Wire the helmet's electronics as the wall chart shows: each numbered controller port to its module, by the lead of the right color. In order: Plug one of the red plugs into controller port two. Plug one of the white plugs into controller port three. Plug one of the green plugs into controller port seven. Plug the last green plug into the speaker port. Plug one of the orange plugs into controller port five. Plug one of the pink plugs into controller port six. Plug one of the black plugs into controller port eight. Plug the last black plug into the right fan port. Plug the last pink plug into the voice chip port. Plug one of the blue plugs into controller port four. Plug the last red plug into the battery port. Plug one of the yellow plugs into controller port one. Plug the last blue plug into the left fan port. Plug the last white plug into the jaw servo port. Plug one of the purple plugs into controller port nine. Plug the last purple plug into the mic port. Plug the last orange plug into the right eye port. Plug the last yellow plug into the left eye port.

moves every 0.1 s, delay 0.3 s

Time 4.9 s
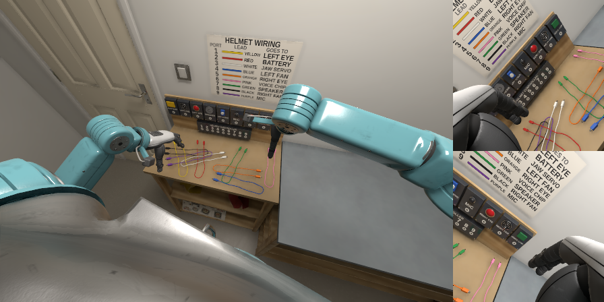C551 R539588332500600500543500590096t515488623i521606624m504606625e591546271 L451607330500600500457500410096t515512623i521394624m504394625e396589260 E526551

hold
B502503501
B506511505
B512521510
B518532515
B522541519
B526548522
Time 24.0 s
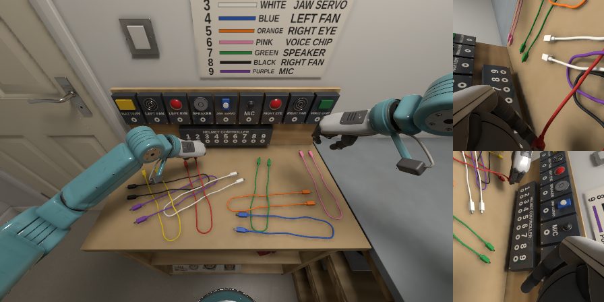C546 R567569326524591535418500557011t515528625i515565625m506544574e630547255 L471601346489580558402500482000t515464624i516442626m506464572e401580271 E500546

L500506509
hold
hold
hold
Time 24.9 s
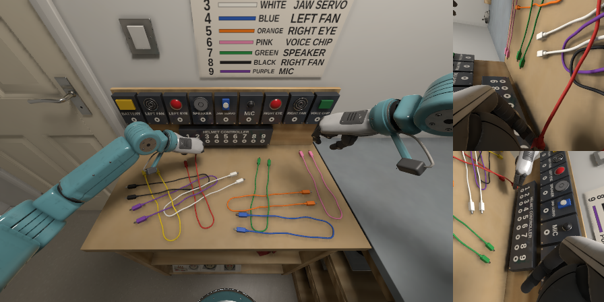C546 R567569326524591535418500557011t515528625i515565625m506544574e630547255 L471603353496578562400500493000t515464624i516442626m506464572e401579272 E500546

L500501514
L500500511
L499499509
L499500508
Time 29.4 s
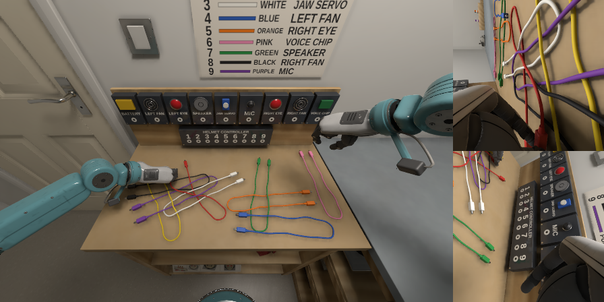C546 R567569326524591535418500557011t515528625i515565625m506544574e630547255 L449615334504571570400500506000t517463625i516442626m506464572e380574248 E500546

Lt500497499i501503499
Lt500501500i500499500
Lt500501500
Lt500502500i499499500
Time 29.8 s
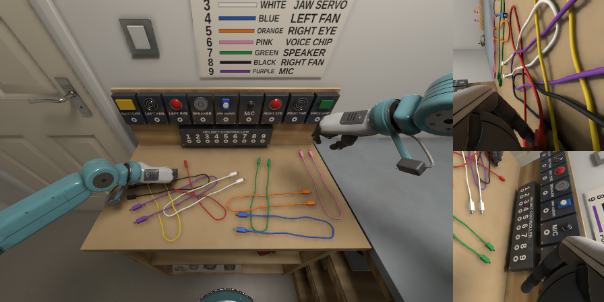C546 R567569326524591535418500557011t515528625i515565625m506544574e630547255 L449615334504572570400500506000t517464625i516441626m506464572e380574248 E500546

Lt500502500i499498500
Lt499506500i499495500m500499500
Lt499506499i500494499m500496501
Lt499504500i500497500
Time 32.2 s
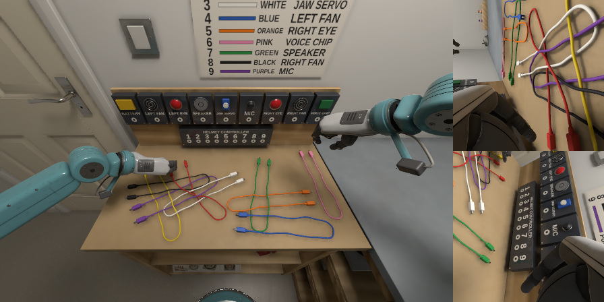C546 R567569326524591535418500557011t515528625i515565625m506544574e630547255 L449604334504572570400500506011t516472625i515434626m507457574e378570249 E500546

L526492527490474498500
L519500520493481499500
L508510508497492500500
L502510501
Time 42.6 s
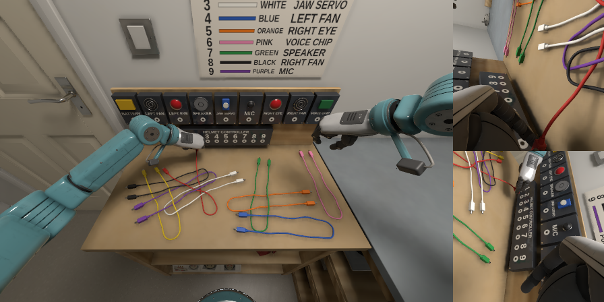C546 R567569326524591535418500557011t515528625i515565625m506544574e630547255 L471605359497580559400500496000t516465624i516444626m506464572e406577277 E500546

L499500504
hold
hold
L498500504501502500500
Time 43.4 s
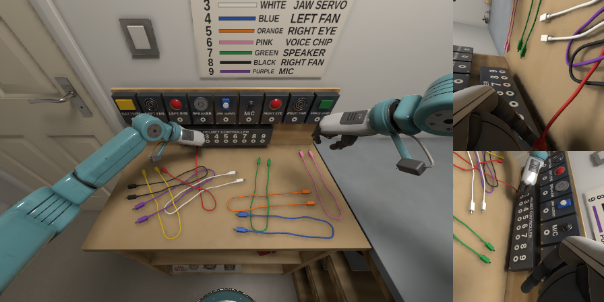C546 R567569326524591535418500557011t515528625i515565625m506544574e630547255 L471605362499580560400500498000t516465624i516444626m506464572e407576279 E500546

hold
hold
L498500504
L498500505
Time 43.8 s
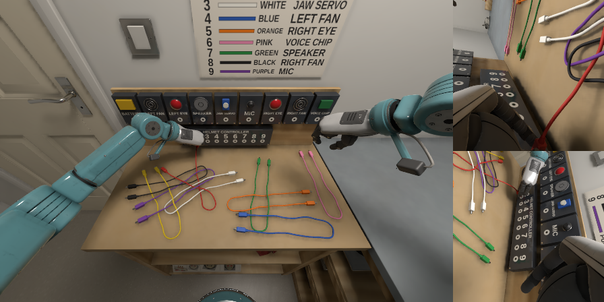C546 R567569326524591535418500557011t515528625i515565625m506544574e630547255 L471605363500580560400501500000t516465624i516444626m506464572e407576279 E500546

L496500507501501500500
L495500508501502500500
L495499508
L497498508
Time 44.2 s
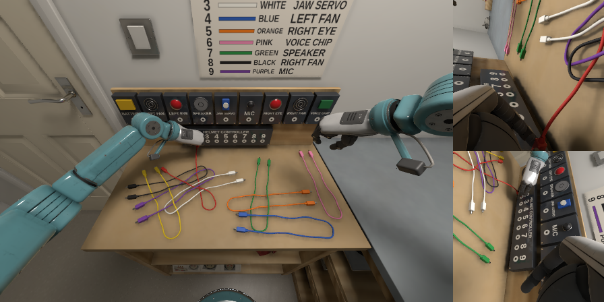C546 R567569326524591535418500557011t515528625i515565625m506544574e630547255 L471605363501580559400501500000t517465624i516444626m506464572e407576279 E500546

L498499508501500501500
L499501505
L500501504501498500500
L500502504501496500500
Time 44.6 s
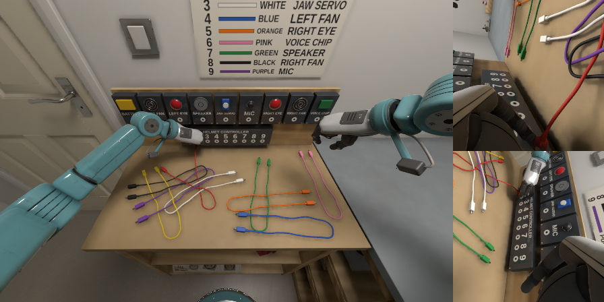C546 R567569326524591535418500557011t515528625i515565625m506544574e630547255 L471604365502580560400501503000t518465624i516443626m506464572e408575280 E500546

L499504504
L498505504
L497504503500501500500
L496503502500502500500
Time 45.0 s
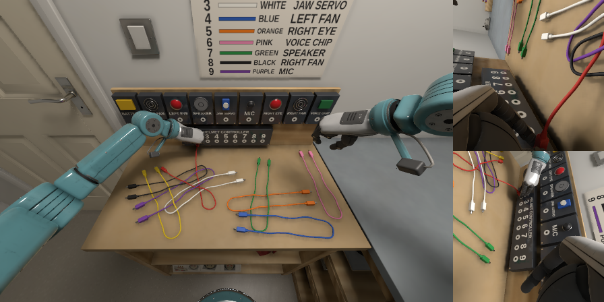C546 R567569326524590535418500557011t515528625i515565625m506544574e630547255 L471604365500580560400501500000t518465624i516443626m506464572e408575280 E500546

L498502499500499501500
L501501496500496501500
L502501497500496500500
L501500498
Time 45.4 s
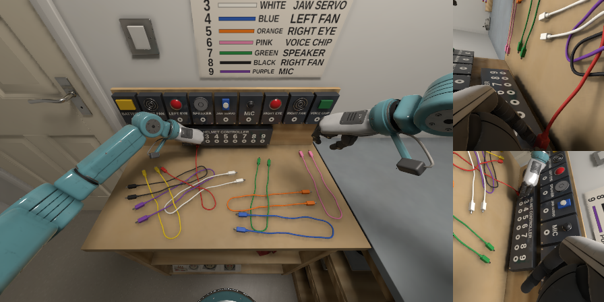C546 R567569326524591535418500557011t515528625i515565625m506544574e630547255 L471604364501580560400501501000t518465624i516443626m506464572e408575279 E500546

hold
hold
Lt501490497i502510496
L500500499t500497499i500504499
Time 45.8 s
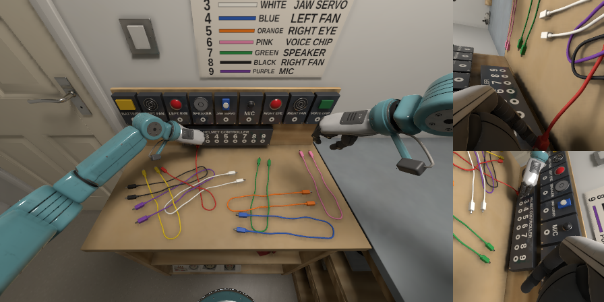C546 R567569326524591535418500557011t515528625i515565625m506544574e630547255 L471604363499580560400501497000t516465624i516443626m506464572e408576279 E500546

Lt500501500i500499500
Lt500501500i500499500
Lt500502500i500498500
Lt500502500
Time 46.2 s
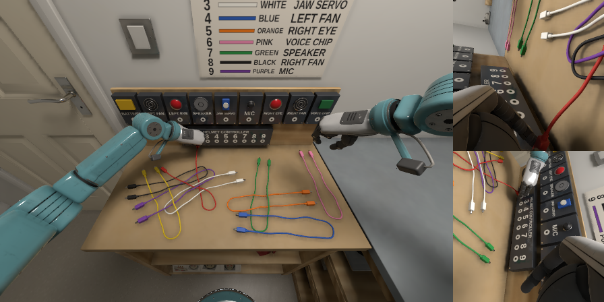C546 R567569326524591535418500557011t515528625i515565625m506544574e630547255 L471605363499580560400501497000t516465624i516442626m506464572e408576279 E500546

Lt500504500i499496500
Lt500503500i499496500m500498501
Lt500501500m500497499
Lm500495502
hold
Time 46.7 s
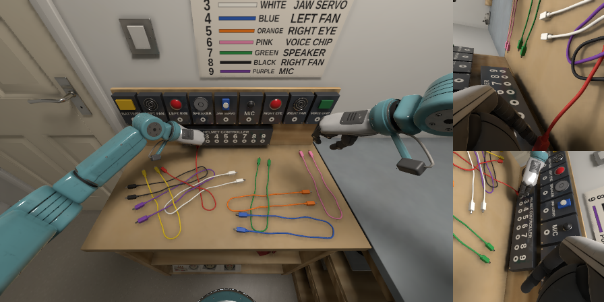C546 R567569326524591535418500557011t515528625i515565625m506544574e630547255 L471605363499580560400501497004t515470624i515438626m506464572e408576279 E500546

Lm500498501
Lm500498500
Lm500498500
L500500499
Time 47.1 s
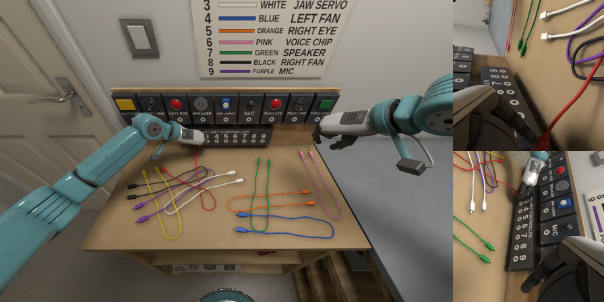C546 R567569326524591535418500557011t515528625i515565625m506544574e630547255 L471605363499580560400501497007t516470624i515436626m506459573e408576279 E500546

L500501498500501500500m500499501
L499501497m500499501
L499501497500501500500
L499501497
hold
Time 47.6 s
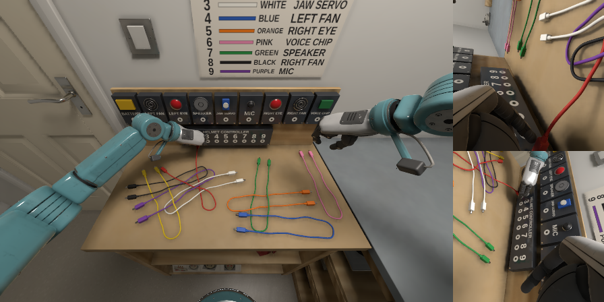C546 R567569326524591535418500557011t515528625i515565625m506544574e630547255 L471605362499580560400501498008t516470624i515436626m506457574e407576278 E500546

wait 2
Lt500495500i501507500
hold
Lt500495500i501508499
Lt499495500i500503499
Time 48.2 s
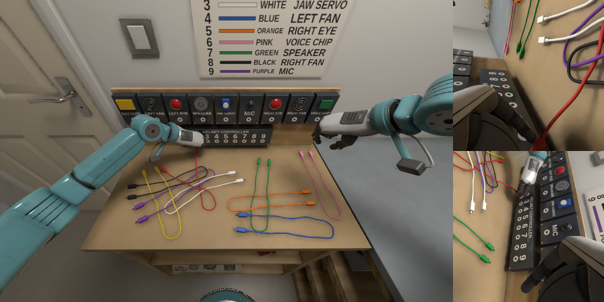C546 R567569326524591535418500557011t515528625i515565625m506544574e630547255 L471605362499580560400501498008t516470624i515437626m506457574e406576278 E500546

Lt500494498i501509497
L500500500t501484494i503519493m500500497
Lt503475489i505528487
Lt503473488i506529486m500500497
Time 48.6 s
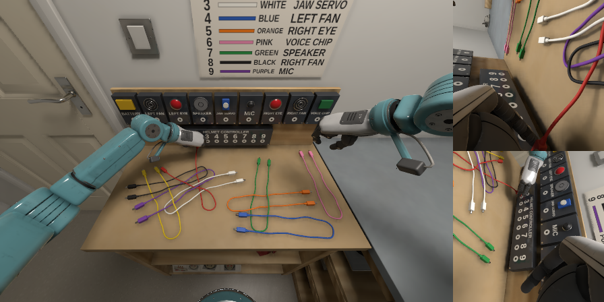C546 R567569326524591535418500557011t515528625i515565625m506544574e630547255 L471605362499580560400501498001t515465625i516442626m506457574e406576278 E500546

Lt504472488m500500497
Lt503473488m500500497
Lm500500497
Lm500500497
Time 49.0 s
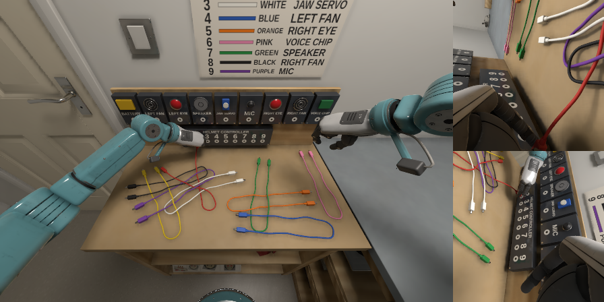C546 R567569326524591535418500557011t515528625i515565625m506544574e630547255 L471605362500580560400501498000t515464624i516444626m506456570e407576278 E500546

hold
Lm499505500
Lt504473488m499504501
Lm499504501
Lm500503502
Lm500503503
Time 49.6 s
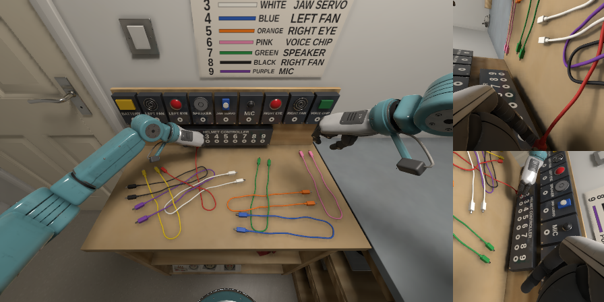C546 R567569326524591535418500557011t515528625i515565625m506544574e630547255 L471605362500580560400501498000t515464624i516444626m505461568e406576278 E500546

Lm500503503
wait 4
L499499503500501501500
L497498507500502501500
L496498508500502500500
L494499509500502500500
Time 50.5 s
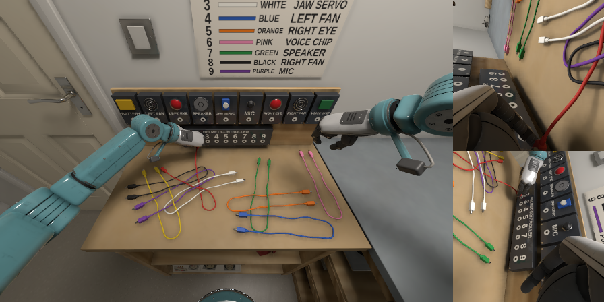C546 R567569326524591535418500557011t515528625i515565625m506544574e630547255 L471605362500580560400500499000t515464624i516444626m506464572e407576278 E500546

L495498510
hold
L497499509
L498500508
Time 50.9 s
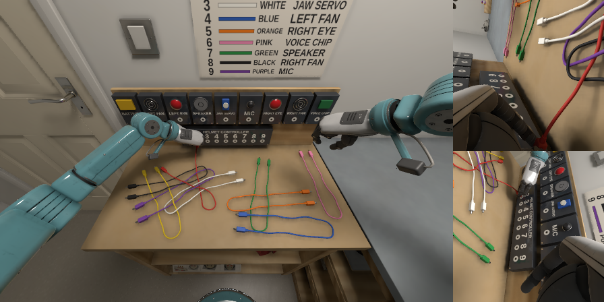C546 R567569326524590535418500557011t515528625i515565625m506544574e630547255 L470605363502581559400500503000t517464624i516443626m506464572e407575280 E500546

L499500508502498500500
L499502506501497500500
L498503504
L496504504
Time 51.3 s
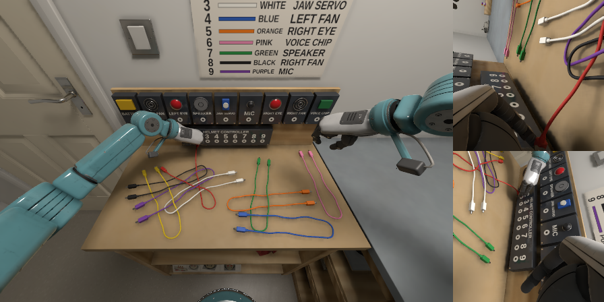C546 R567569326524591535418500557011t515528625i515565625m506544574e630547255 L471604364502581559400500503000t518464624i516443626m506464572e408575280 E500546

L495504504501500501500
L495503503501501501500
L497502500500500501500
L500501497500498500500
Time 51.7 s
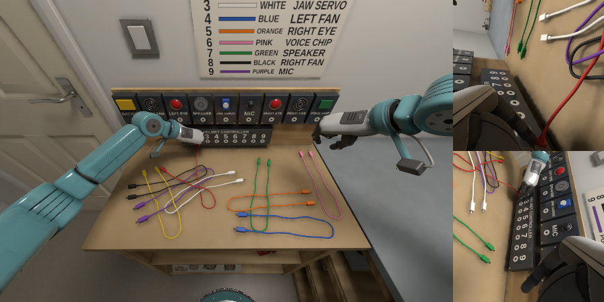C546 R567569326524591535418500557011t515528625i515565625m506544574e630547255 L471604364501580560400500501000t518463624i516443626m506464572e408575280 E500546

L500501496
hold
L500500498
hold
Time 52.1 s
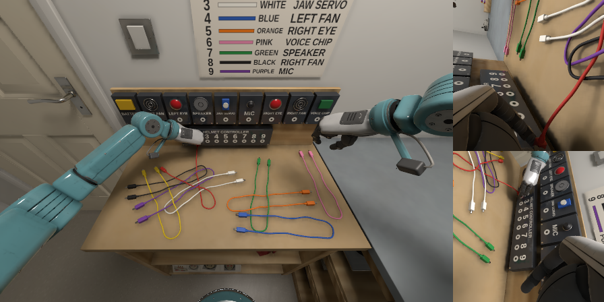C546 R567569326524591535418500557011t515528625i515565625m506544574e630547254 L471604363501580560400500501000t517463624i516443626m506464572e407576279 E500546

hold
R491505501500503500500 Lt501486495i503515494
R479511503501507499500 Lt500501500i500501500
R464520506502512497500 Li500499500
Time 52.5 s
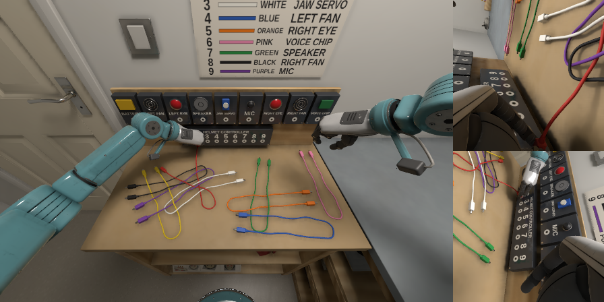C546 R567569326524591535418500557011t515528625i515565625m506544574e630547254 L471605363500580560400500500000t516463624i516443626m506464572e407576279 E500546

R453526507503516497500 L500499497t500501500i499499500
R446528508504518497500 L500491492t501501500i500498500
R444529509504518496500 L498481485499499500500t501502500
R443529509503519496500 L488469474498494500500t500507500i500493499m500498500
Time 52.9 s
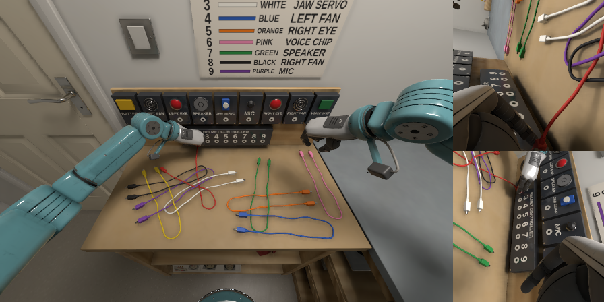C546 R557576328530589533426501567011t515528625i515565625m506544574e619556269 L471604363500580560400500500000t516466624i516441626m506464572e407576279 E500546

R443530509503519496500 L477462465496488500500t499505500i499494499m501497499
R443530509503519496500 L465462461494483499500m501495502
R445530509503518495500 L458466462493480499500m500496502
R448529509502517495500 L455469463493478498500m500498501
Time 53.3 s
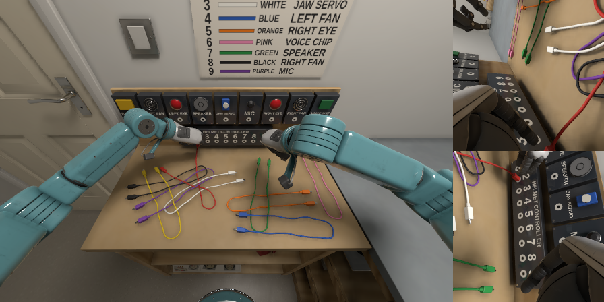C546 R534588332543586527447501585011t515528625i515565625m506544574e590567287 L467595354497581558400500494005t516470624i516437626m506463572e398573274 E500546

R454526508502515496500e436504503 L454469464493478498500i500501500m500498500
R466520506501511497500e453500500 L456471465493479497500
R479512504501507499500 L461474469493481497500
R491507502 L471481477495486498500m500499501
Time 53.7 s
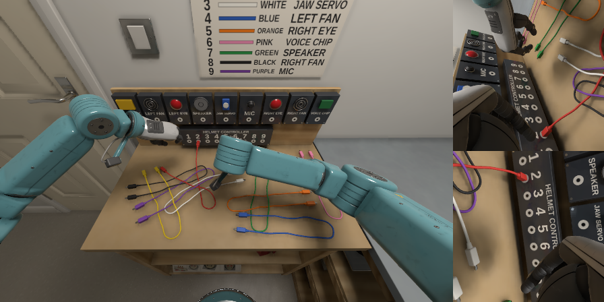C546 R511600335554582516471501596011t515528625i515565625m506544574e560572291 L450580338483586548406501465010t516471624i515434625m506459573e384565264 E500546

L482487486497491498500
R500501500500500500500 L491494494498495499500
R500500500 Lm500499501
hold
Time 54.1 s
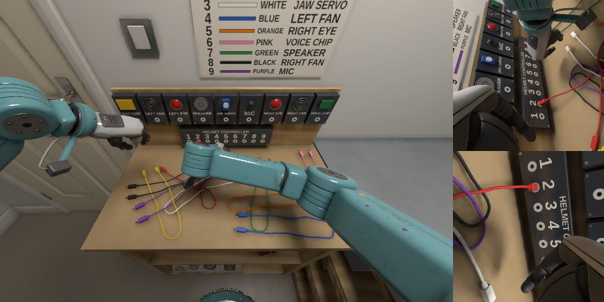C546 R504604336557581512480500598011t515528625i515565625m506544574e552572291 L435571325476590536417501444011t516472624i515435625m507458573e375558255 E500546

L500500500
R500502500
R500512500500502500500
R500523499500504499500e496500499
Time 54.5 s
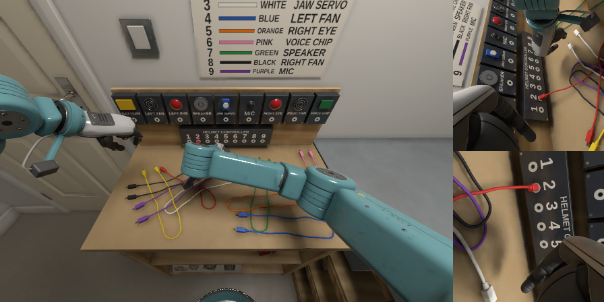C546 R504604336557581512480500598011t515528625i515565625m506544574e552572291 L433570325476591535419500442011t516472624i515435625m507457574e375557255 E500546

R500523499500503499500e497495502
R499517500e500494503
R500513500e500496503
R500509500e501497502
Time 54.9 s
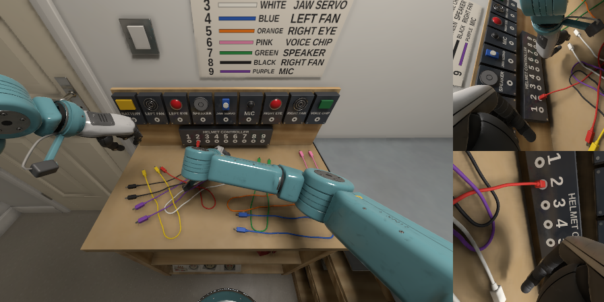C546 R504612336559580510483500599011t515528625i515565625m506544574e551572291 L433570325475591535419500442011t516472624i515435625m507457574e375557255 E500546

hold
R500501500
hold
hold
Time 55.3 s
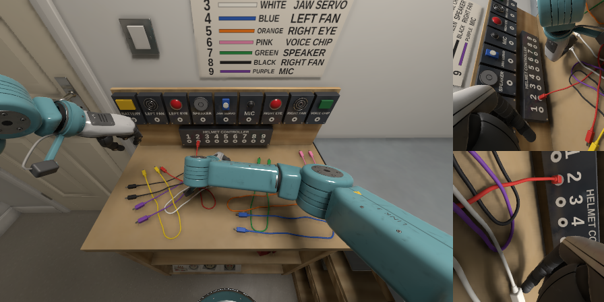C546 R504616336559580510484500599011t515528624i515565625m506544574e551570291 L433570325475591535419500442011t516472624i515435625m507457574e375557255 E500546

Rt500506500i500495500
hold
Rt501506500i501495500
Rt501505500i501494500
Rt500505500i501493500
Rt500505500i501493500
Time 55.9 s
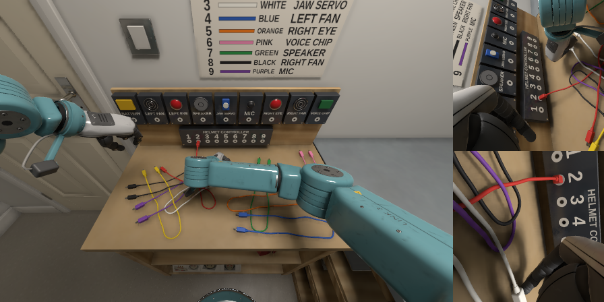C546 R504616336558581510483500599005t515533625i515562626m506544574e551570291 L433570325475591535419500442011t516472624i515435625m507457574e375557255 E500546

Rt500505498i501492497
Rt502516494i503482493m500500498
Rt503526488i505473487m500500497
Rt504528487i506472486m500500497
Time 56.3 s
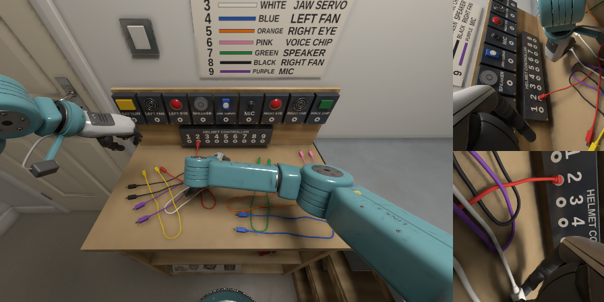C546 R503615336558581510483500599001t515536625i515559627m506544574e551570292 L433570325476591535419500442011t516472624i515435625m507457574e375557255 E500546

Rt504528487i506471485m500500497
Rm500500497
Ri506471486m500500497
Rm500500497
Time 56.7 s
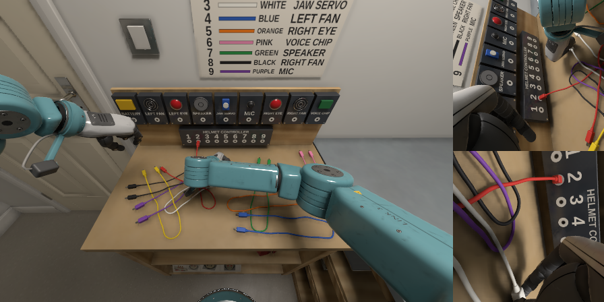C546 R504616336558581510483500599000t515538624i516558626m506544570e551570291 L433570325475591535419500442011t516472624i515435625m507457574e375557255 E500546

hold
Rm499495500
hold
Rm499496501
Rm500497502
Rm500497503
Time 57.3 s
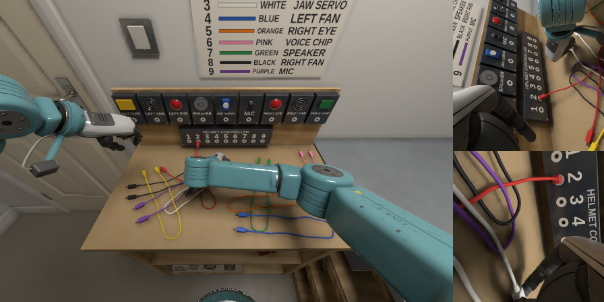C546 R504616336558581510483500599000t515538624i516558626m506541568e551570291 L433570325475591535419500442011t516472624i515435625m507457574e375557255 E500546

Rm500497503
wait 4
R500490500
R499478500500498500500
R493467502500488500500
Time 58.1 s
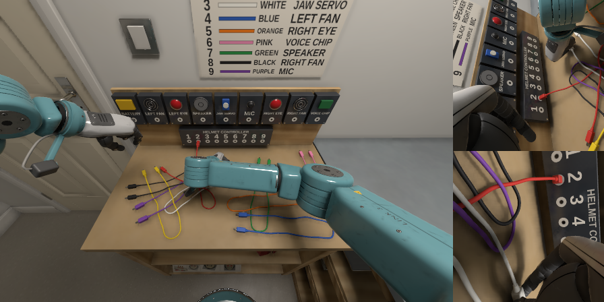C546 R504616336558581510483500599000t515538624i516558626m506536572e551570291 L433570325475591535419500442011t516472624i515435625m507457574e375557255 E500546

R486465504500475500500
R481475505500466499500e522481509
R479488506500461499500e526485507
R478495507500458499500e529489504 Le499497499
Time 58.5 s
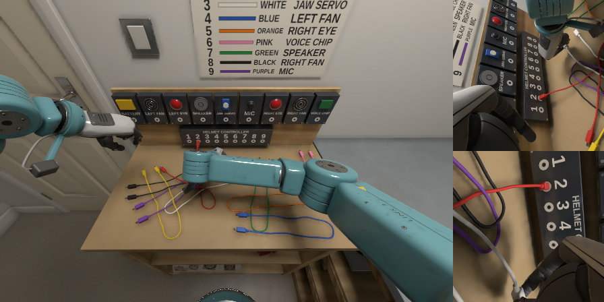C546 R500604337555581521465500594000t515538624i516558626m506536572e555565294 L433570325476591535419500442011t516472624i515435625m507457574e375557255 E500546

R479497507500457499500e530490502
R479496508501457500500e528488502
R480498510500458500500e524486502
R482503516500462500500e515485502
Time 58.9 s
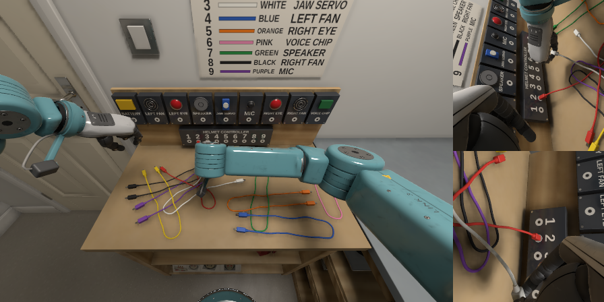C546 R492600340539579546423501564000t515538624i516558626m506536572e566559297 L433570325475591535419500442011t516472624i515435625m507457574e375556255 E500546

R485507522500468501500
R492509522500481502500
R497509518
R500506510
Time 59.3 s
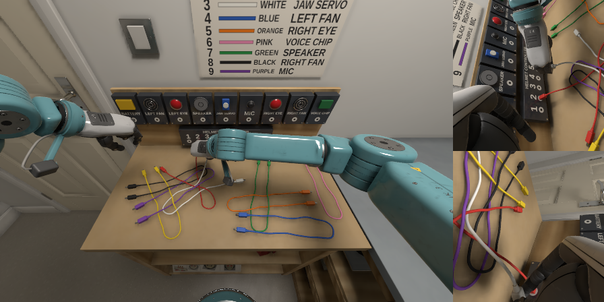C546 R482600346508579561401502511000t515538624i516558626m506536572e572553298 L433570325475591535419500442011t516472624i515435625m507457574e375556255 E500546

R500503504
hold
hold
hold
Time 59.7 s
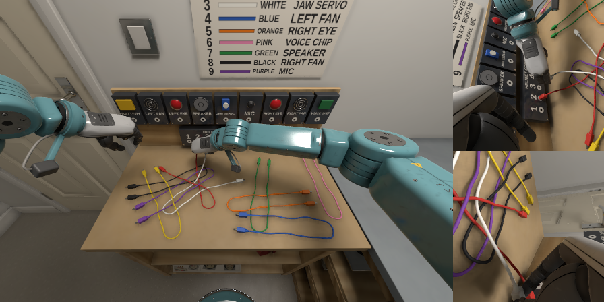C546 R480603352500579561400500500000t515538624i516558626m506536572e570553298 L433570325475591535419500442011t516472624i515435625m507457574e375556255 E500546

R501503509501500500500
R501505517
R501504518
R500501515
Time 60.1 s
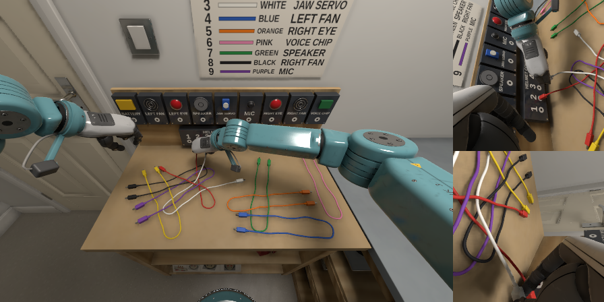C546 R480603354500579562400500500000t515538624i516558626m506536572e570553298 L433570325475591535419500442011t516472624i515435625m507457574e375556255 E500546

R500499512
R500499510
R501500508
R502500507
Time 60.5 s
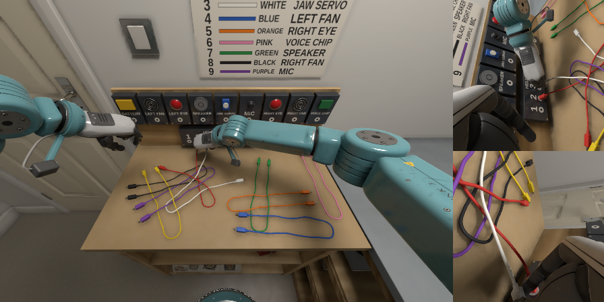C546 R480604360500578562400500500000t515538624i516558626m506536572e566552299 L433570325475591535419500442011t516472624i515435625m507457574e375556255 E500546

hold
hold
hold
hold
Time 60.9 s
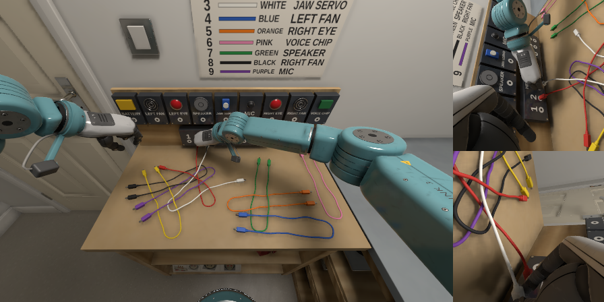C546 R481604363500579562400500500000t516538624i516558626m506536572e565552299 L433570325476591535419500442011t516472624i515435625m507457574e375556255 E500546

hold
hold
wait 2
R502501497
R502501491
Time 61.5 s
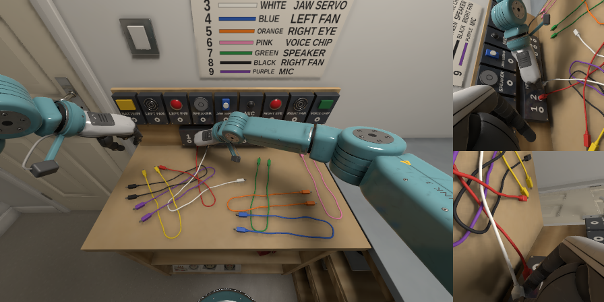C546 R481604363500578562400500500000t516538624i516558626m506536572e565552299 L433570325476591535419500442011t516472624i515435625m507457574e375556255 E500546

R501501489501499500500
R499500490502497500500
R499500491502496500500
R500501492502496500500
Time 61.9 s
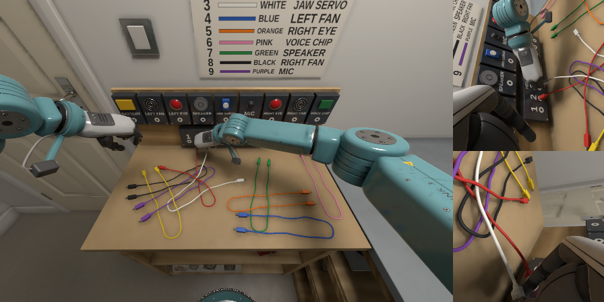C546 R481605360500578563400500500000t516538624i516558626m506536572e567553299 L433570325476591535419500442011t516472624i515435625m507457574e375556255 E500546

hold
R499500498
hold
hold
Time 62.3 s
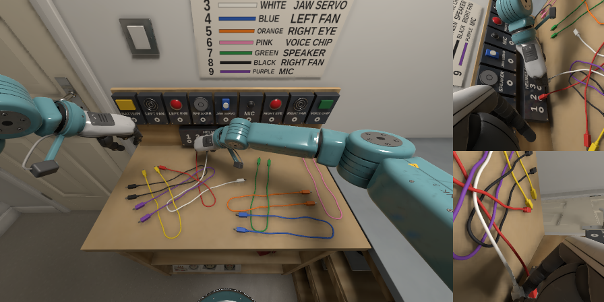C546 R481605357497576565400500495000t516538624i516558626m506536572e570553298 L433570325475591535419500442011t516472624i515435625m507457574e375556255 E500546

R499499507498501500500
R499499513496502500500e488490504
R499500513
R500500510
